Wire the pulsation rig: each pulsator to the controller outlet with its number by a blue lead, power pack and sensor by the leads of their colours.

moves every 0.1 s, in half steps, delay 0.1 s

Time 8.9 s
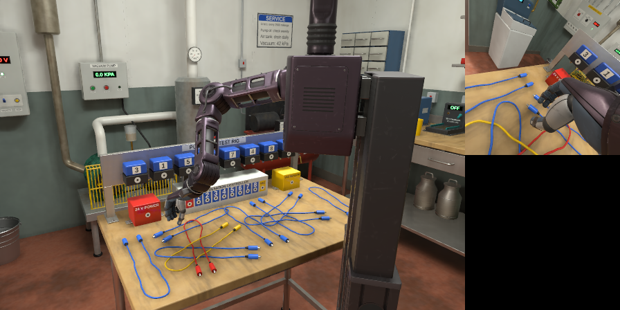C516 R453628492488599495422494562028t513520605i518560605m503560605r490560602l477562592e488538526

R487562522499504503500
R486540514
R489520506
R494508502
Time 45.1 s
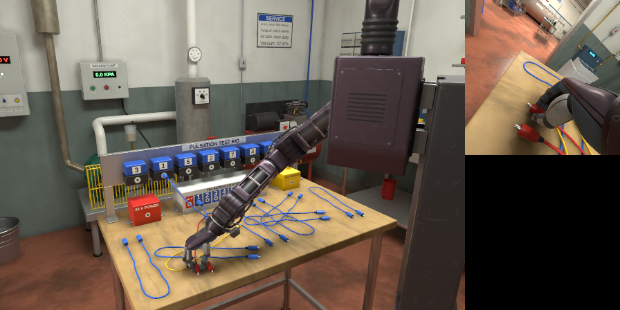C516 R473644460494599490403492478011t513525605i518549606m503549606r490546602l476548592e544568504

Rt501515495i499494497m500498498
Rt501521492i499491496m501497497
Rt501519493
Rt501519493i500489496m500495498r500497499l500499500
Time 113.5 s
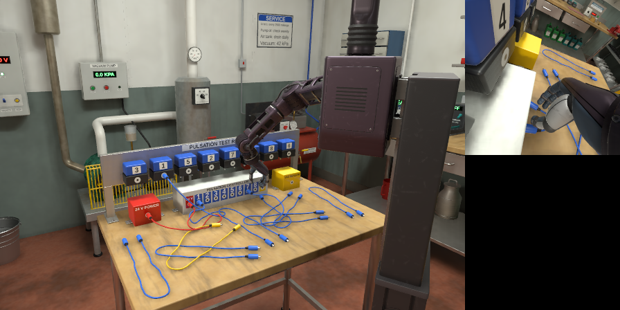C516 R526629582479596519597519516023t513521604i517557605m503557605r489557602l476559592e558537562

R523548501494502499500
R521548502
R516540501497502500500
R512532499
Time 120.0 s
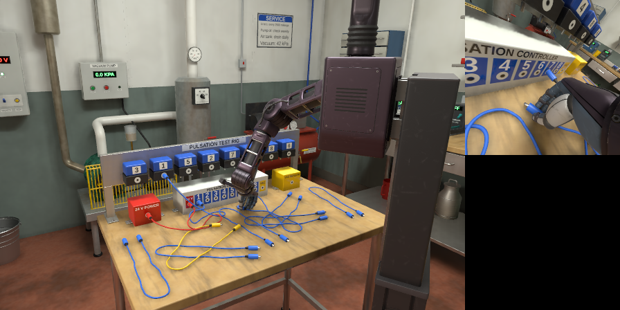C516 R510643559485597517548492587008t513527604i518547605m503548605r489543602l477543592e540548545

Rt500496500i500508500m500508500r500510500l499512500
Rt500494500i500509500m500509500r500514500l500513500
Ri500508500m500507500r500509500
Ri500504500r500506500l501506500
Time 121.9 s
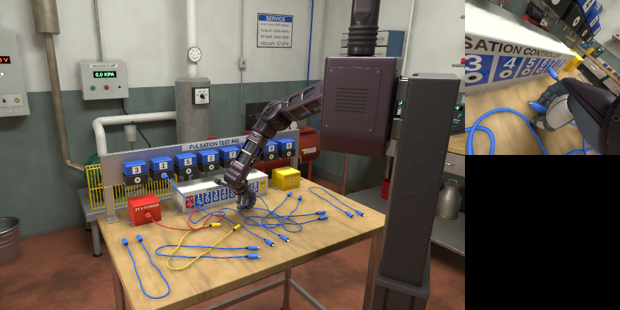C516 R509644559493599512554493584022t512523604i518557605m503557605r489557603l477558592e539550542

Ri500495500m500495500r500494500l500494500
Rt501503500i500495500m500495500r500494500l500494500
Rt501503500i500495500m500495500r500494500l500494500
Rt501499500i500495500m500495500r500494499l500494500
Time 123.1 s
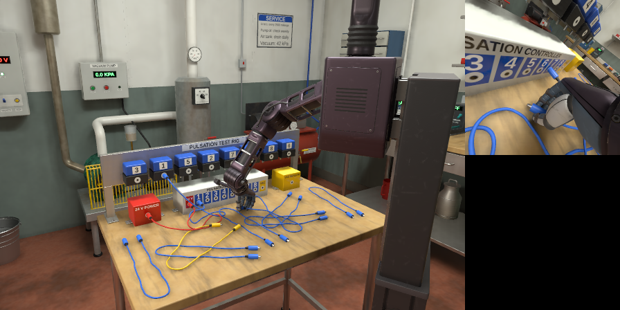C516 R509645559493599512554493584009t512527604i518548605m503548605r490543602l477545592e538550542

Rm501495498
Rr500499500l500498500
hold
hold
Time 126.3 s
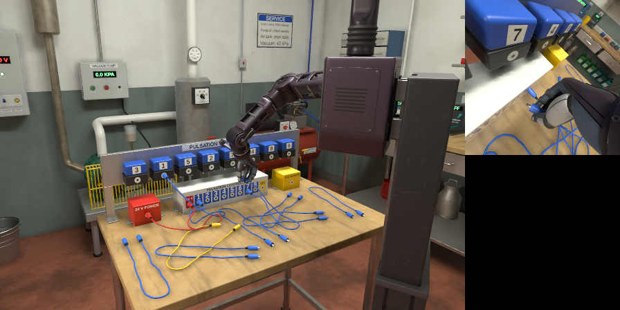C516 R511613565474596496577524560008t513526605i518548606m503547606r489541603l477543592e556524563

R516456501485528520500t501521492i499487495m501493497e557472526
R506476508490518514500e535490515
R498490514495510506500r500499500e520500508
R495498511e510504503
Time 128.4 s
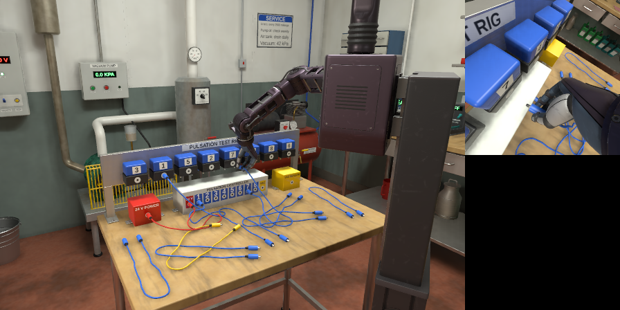C516 R508608577455589507581537546008t513526605i518547607m503546606r489540602l477542592e561522566

R487500526510504507500
R490498517
R492498513i499489496m501494497
R493498507
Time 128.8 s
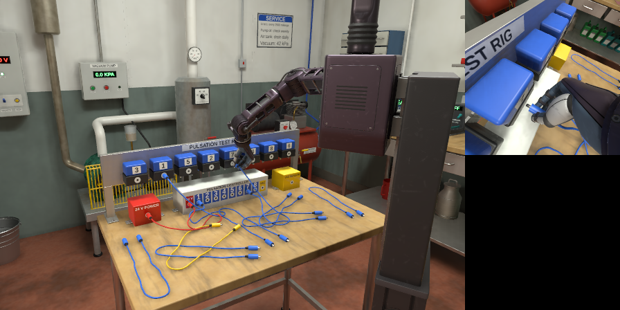C516 R505608583452587513580538546008t513525606i518547606m503546606r489539603l477541592e560523565

R498498504t501519494i499489496r501498499
Rt501521493i499488496m500494497
Rt502523492i499487495m500493497
Rt502524491i499486495r501498498
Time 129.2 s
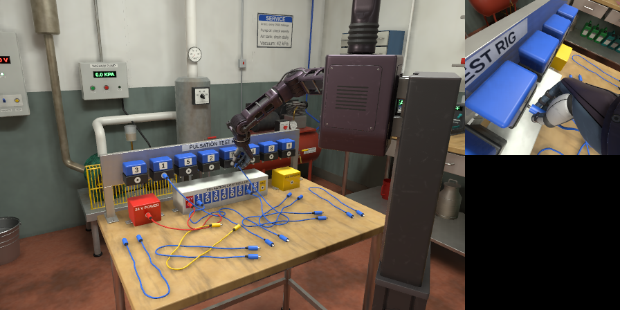C516 R504608584452587513580538546008t512525606i518547606m503545606r489538603l476540592e560523565

hold
Rt503528489i498484494m501492496r501497498
R497500502t505539480i496478489m502488494
Rt506543476i495476488m502487493r501496498
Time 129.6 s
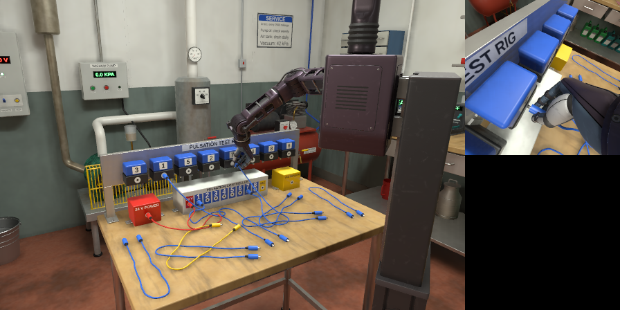C516 R505608584452587513580537546007t512526606i522546607m503545606r490539602l476541592e560523565

R492498503
R492498506i496476488
R490500507t507543475i497474487m503487493
R488500511
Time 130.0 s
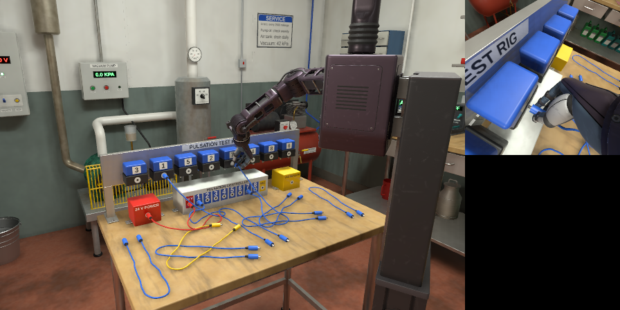C516 R504608584452587513580537546006t511526605i518546607m501544606r490538602l475540592e559523565

R488500514
R484500516
R483500517
R483500514
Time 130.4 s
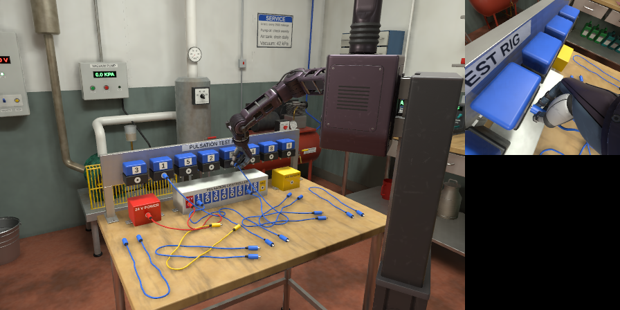C516 R503608585452587513580537546006t511527605i518547607m501544606r490539602l475540592e558524564

R485498513
R486500515
R487500516
R489500515
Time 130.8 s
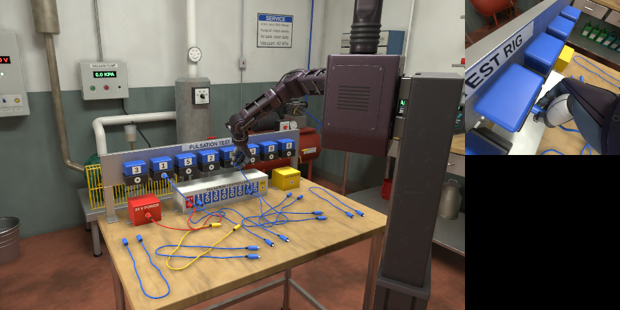C516 R503608586452587513580537546006t510527605i518547607m501545607r490540603l474541592e558524564

R493500507
R497500500
R503500493
R508500487
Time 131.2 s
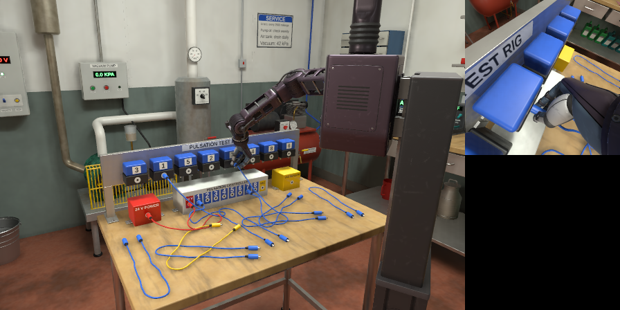C516 R503608585452587513580538546006t511527605i518547607m501544607r490539603l475541592e559523565

R508498487
R506498488500500500500
hold
R506500491
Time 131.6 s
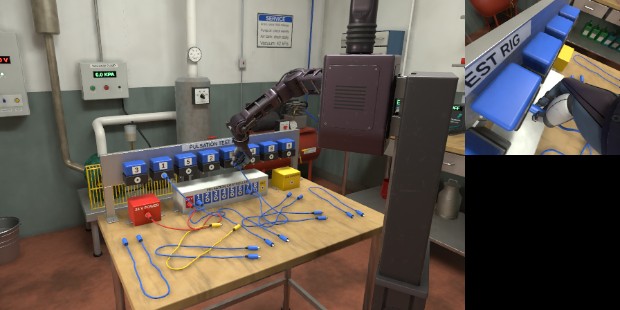C516 R503608585451586514580538547006t513527605i518547607m501544606r490538602l477540592e560523565

R502496496500500500500
hold
hold
hold
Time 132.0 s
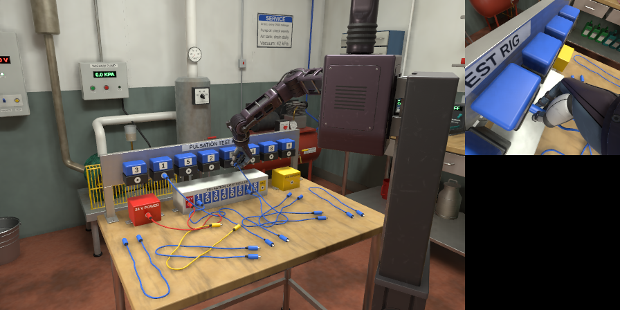C516 R503607585451586514580538547006t513527605i518547607m501544606r490538602l477540592e560523565

R500498497500500500500
hold
hold
hold
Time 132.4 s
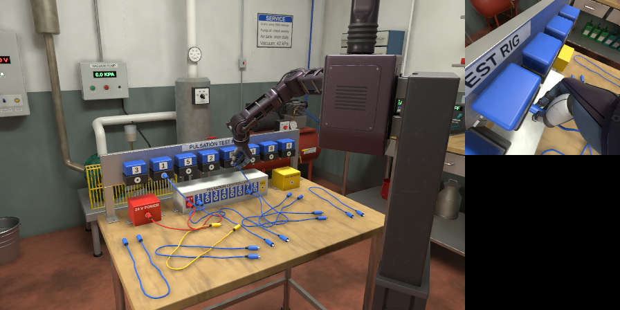C516 R503607585451586514580538547006t513527605i518547607m502544606r490538602l477541592e560523565

Rt506543476
R502498496t505538481i498477489m503489494r500499499l499502500
Rt502521492i499491496m502499497r499507500l498508501
Rt500501498i500506498m501510499r499517501l499516501
Rt500495499i500512499m500512499r498517501l500516500
Rt500493499i499510498m500511499r500511500l501511499
Rt500493500i500506499m501506500r501506500l501505499
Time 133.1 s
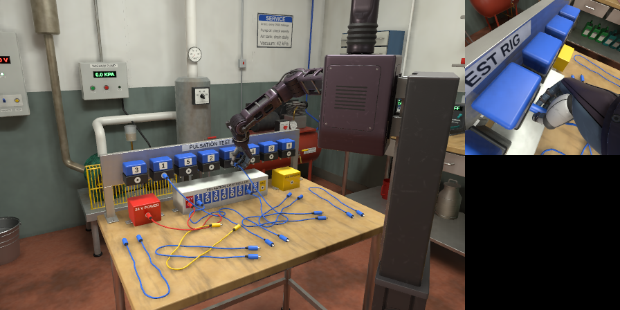C516 R503608585451586514580538547017t512525604i518555606m503554605r489554603l476556593e560523565

Rt500497500i500501500m501502500
Rt500500501i500499500
R501498494m500499500
R506496491499500498500t500501500i500499500
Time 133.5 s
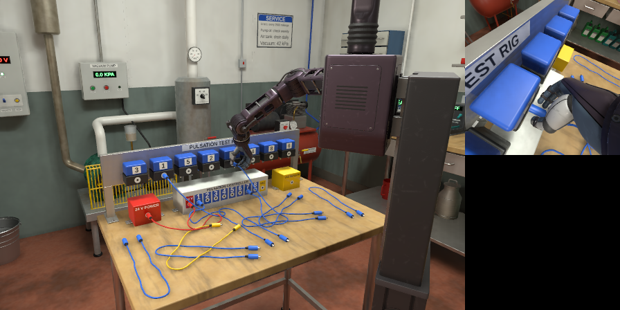C516 R504607585451586514580538547025t512521605i518558605m504558605r490558602l477559592e560523565

R514490485
R521480481
R531476475500504500500
R544476469500510500500
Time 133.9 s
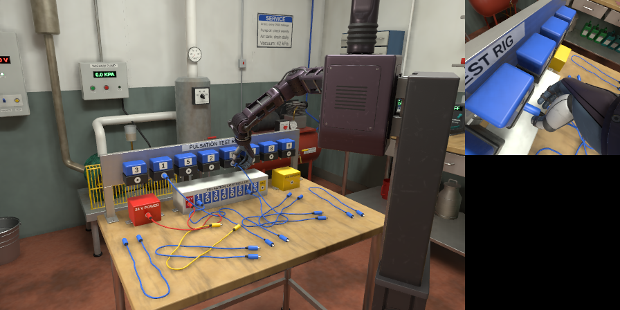C516 R507605582452586514580538546023t512521604i518557605m503557605r490558602l477559592e564520567

R562492470499520498500
R578512482496534498500
R590534500493546497500
R598548517494556495500
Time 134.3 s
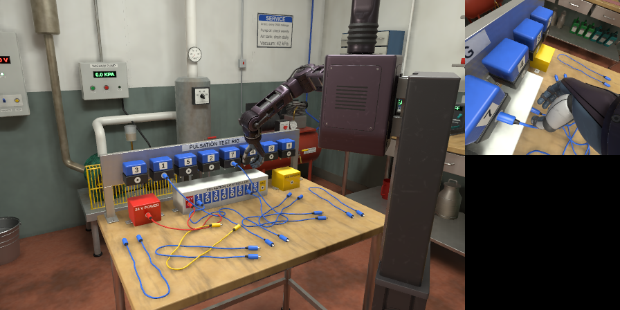C516 R521605578455587521588538530023t512521604i518557605m503557605r490558602l477559592e573521569

R599554525493560490500
R601556529493564483500e520528501
R598556531491564477500e508530497
R594556532488560472500e495540493
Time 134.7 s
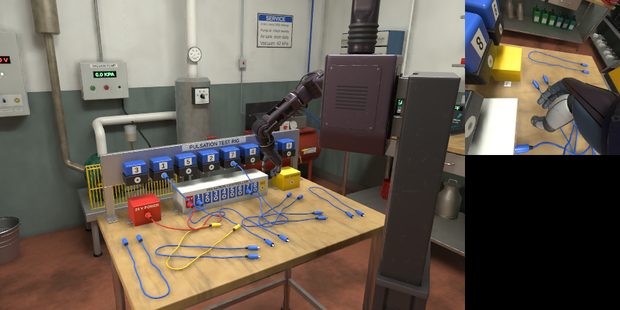C516 R543617584476592532595530487023t512521604i518557605m503557605r490558602l477559592e578527570

R584556529485554472500
R568554523485544476500
R548548515488532484500
R526540509493518490500
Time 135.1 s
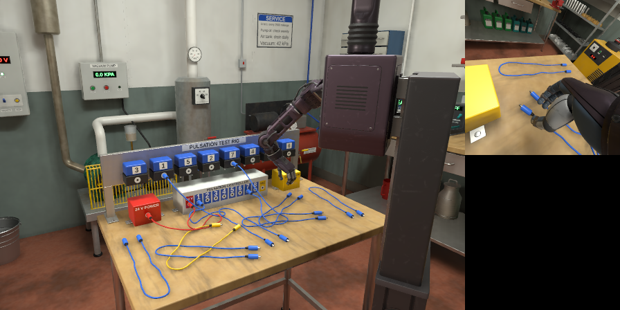C516 R560629590505597526586509451023t512521604i518557605m503557605r490558602l477559592e575538567

R512528504498508497500
R504516499
hold
R500500497
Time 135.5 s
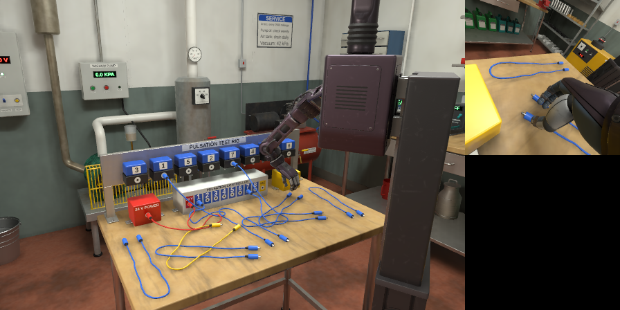C516 R563635591508597523584506445023t512521604i518557605m503557605r490558602l477559592e573543565

hold
hold
R501494494
R502486489
R507468478
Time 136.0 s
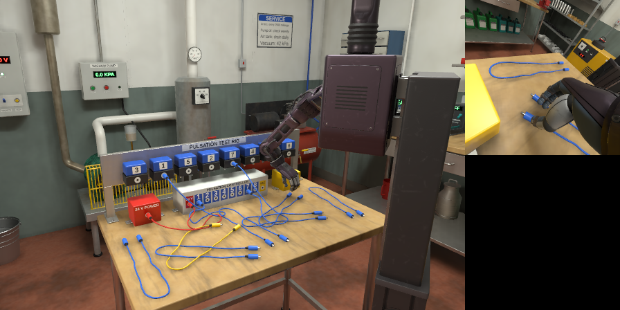C516 R563634590508597523584506446023t512521604i518557605m503557605r490558602l477559592e574541565

R505452469
R500444476
R489448491
R476464517
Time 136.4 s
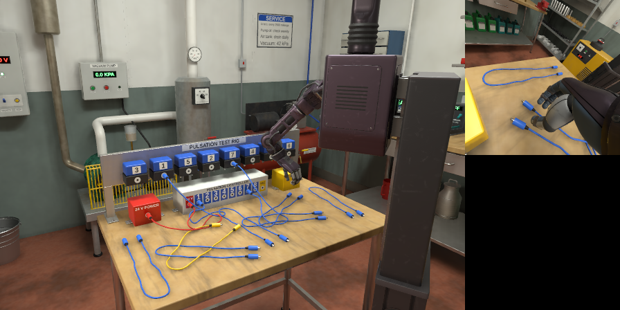C516 R563623586508597524584506446023t512521604i518557605m503557605r490558602l477559592e579533569

R468482535e462500495
R480502531
R499512520
R518516502
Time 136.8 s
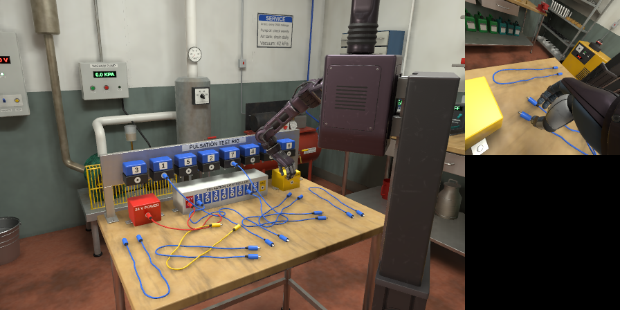C516 R559623593508597523584506445023t512521604i518557605m503557605r490558602l477559592e574534568

R525514490
R520508486
R511502492
hold
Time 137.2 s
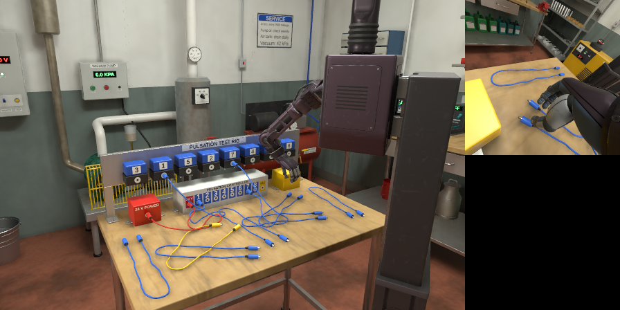C516 R563625591508597523584506446023t512521604i518557605m503557605r490558602l477559592e577534568

R500500497
hold
hold
R500504497
R499514498497500500500
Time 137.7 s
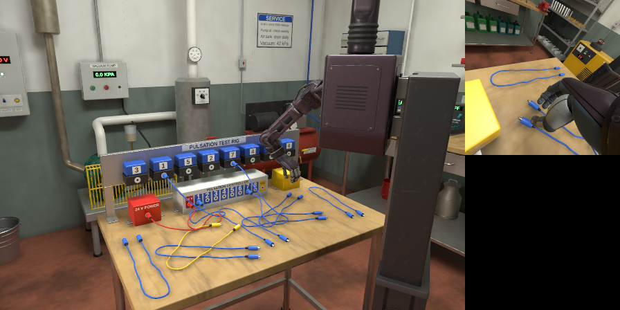C516 R563625591508597523584506446023t512521604i518557605m503557605r490558602l477559592e577535568

R498532497494498502500
R498548497492496503500
R496556498493494505500
R497558500493494505500
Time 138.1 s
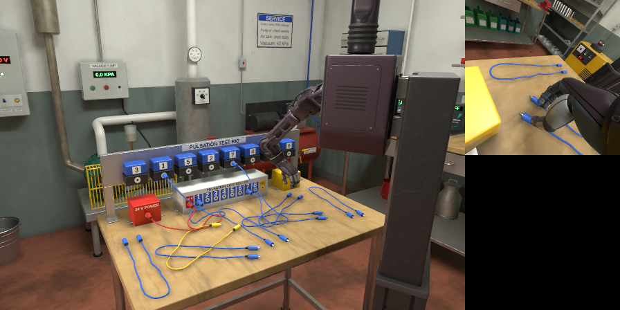C516 R562635591506598519585505447023t512521604i518557605m503557605r490558602l477559592e572543565

R499552498495496503500
R499540498497498502500
R498524497
R500514497
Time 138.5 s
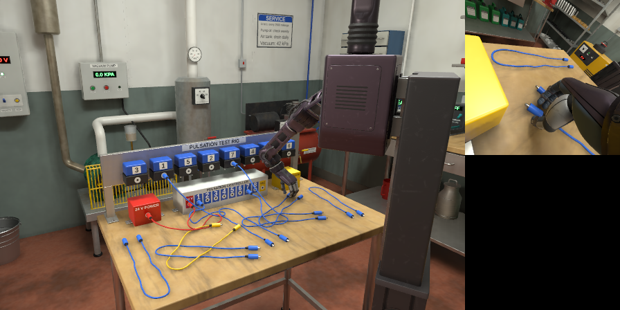C516 R562644591504599516586505449023t512521604i518557605m503557605r490558602l477559592e568552559

hold
R500500497
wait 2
Rt500505500i500496500m500496500r500494500l500495500
hold
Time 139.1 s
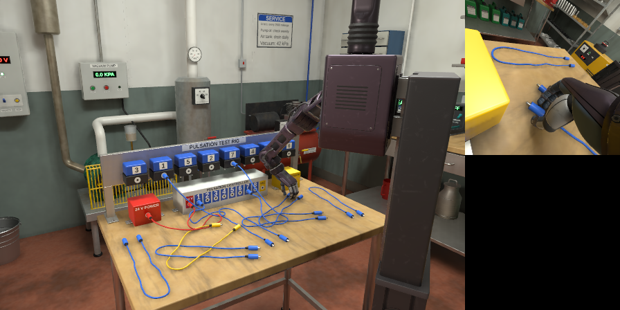C516 R562644591504599516586505449023t512522604i518557605m503556605r490558602l477559592e567553558

R499500498i500496500m500496500r500494500l500494500
Rt500504500i500495500m500496500r500494500l500494500
Rt500504500m500496500r500494500l500494500
Rt500500501i500495500m500498500r500494500l500494500
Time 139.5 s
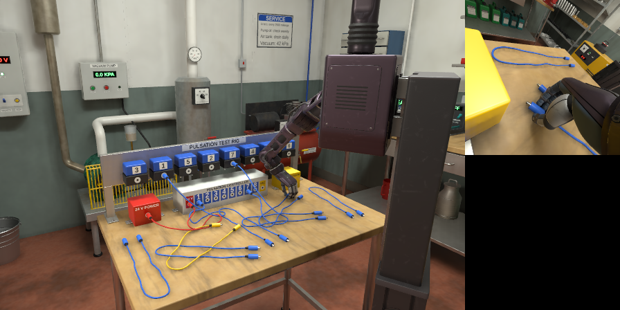C516 R562644591504599516586505449013t513526605i518552605m503552605r490549603l477551592e567553558

Rt500504499i500498499m500501500r500498499l500498500
Rt501512496i500496498m500499499
Rt502521492i499490496m500495498r500499500l500498500
hold
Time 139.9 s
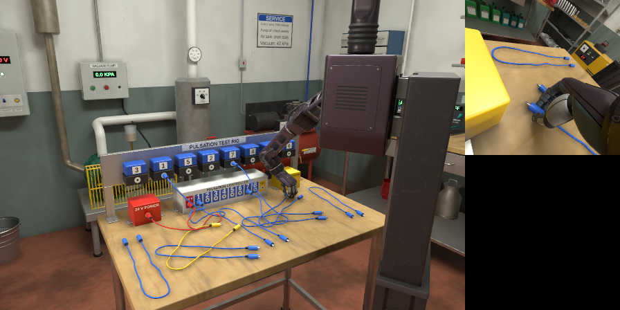C516 R561644591504599516586505449010t513528604i518551605m503551605r490547602l477548592e567553558

Rm500494499
Rr500497499
R500500497r500497498
hold
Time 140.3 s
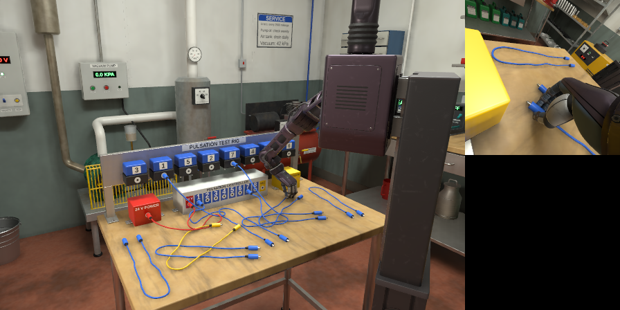C516 R562644591504599516586505449009t513529604i517551605m503550605r490545603l477546592e567553558

hold
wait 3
R500500497
R502498496
R501490492500498500500
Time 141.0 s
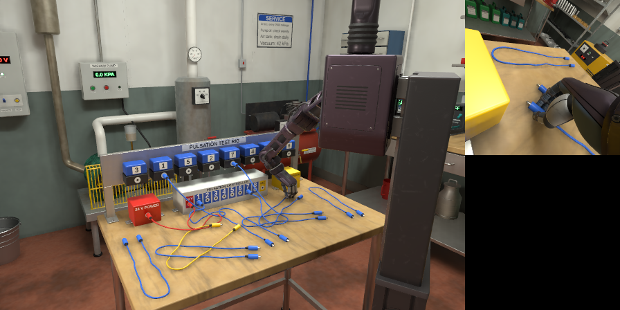C516 R562644591504599516586505449009t513529604i517551605m503550605r489545602l477546592e568553559

R501476487501496502500
R497462478502488503500
R487452465503476508500
R476448453504460512500
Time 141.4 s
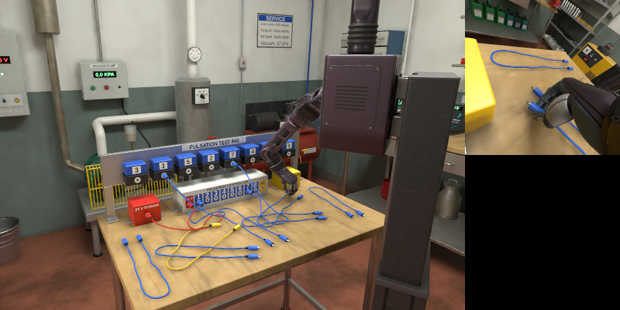C516 R560637587500598518590508458009t513529604i517551605m503550606r489545602l477546592e574542565

R462446443504446517500
R455458436504436519500
R450478437502434520500
R450498440498432521500e508500501
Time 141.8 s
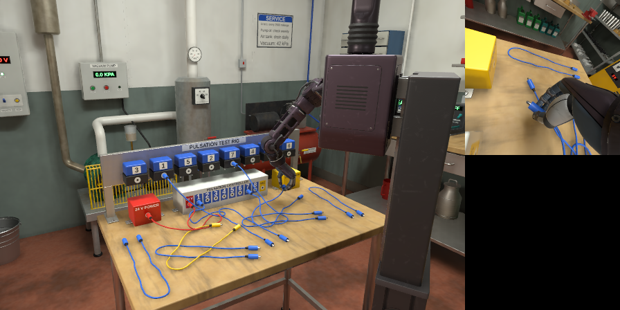C516 R551629575479596516598522500009t513529604i517551605m503550606r489545602l477546592e578531569

R449518445495434521500e508520497
R452528456496442518500e503530493
R456528472495454513500e500528493
R466522490495468511500e501522494
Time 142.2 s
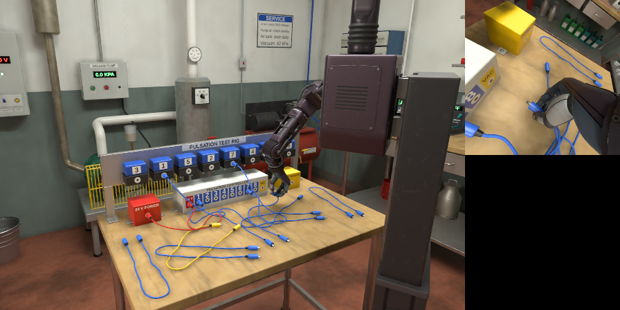C516 R540634566463593500586534538009t513529604i517551605m503550606r489545602l477546592e578536568

R477514506497482507500e500510497
R485506510500492503500e496504498
R491502509e499504498
Re500502500
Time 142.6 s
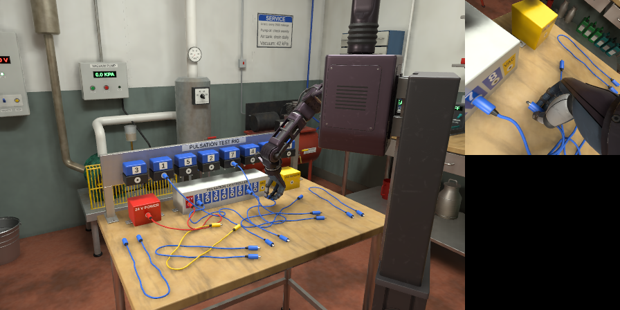C516 R536636567460592496581537545009t513529604i517551605m503550606r489545602l477546592e578538567

hold
R499498498
hold
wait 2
R498498504
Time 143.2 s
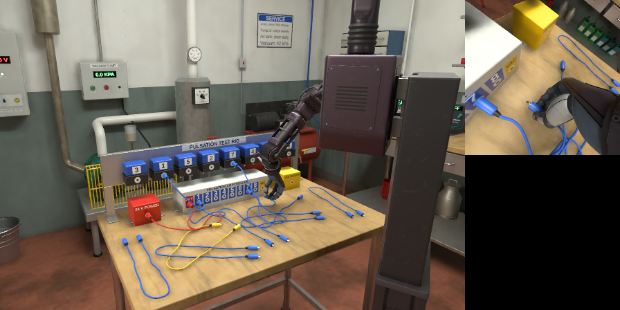C516 R536636568460592496581537545009t513529604i517551605m503550606r489545602l477546592e578538567

R494498512503498500500
R486498522505494504500
R480500534508492504500
R479500539508492504500
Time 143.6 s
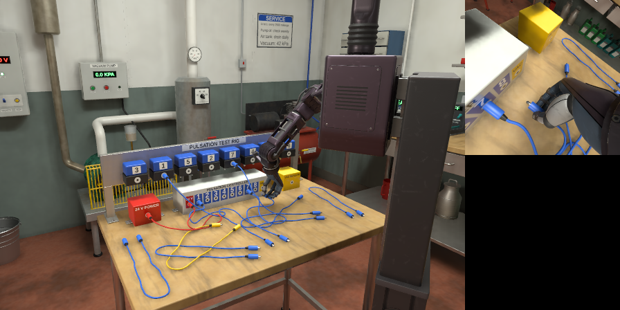C516 R534636573459591497579537549009t513529604i517551605m503550606r489545602l477546592e577538567

R477498541508494504500
R481498536505496504500
R484498526504496502500
R490498517
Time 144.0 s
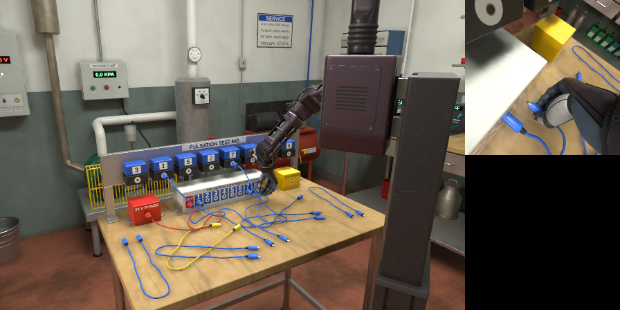C516 R529636580457590499576537553009t513529604i517551605m503550606r489545602l477546592e575539567

R492498513
R496500508
R496500505
hold
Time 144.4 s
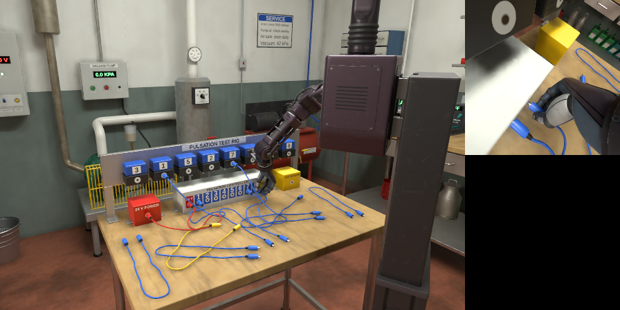C516 R528636582457590499576537554009t513529604i517551605m503550606r489545602l477546592e574539566

hold
Rt502522491i500487495m501494497
R498498504t504532483i500481492m501490495r501497499
R496498505t505536479i499478490m501489494r501496498
R495498506
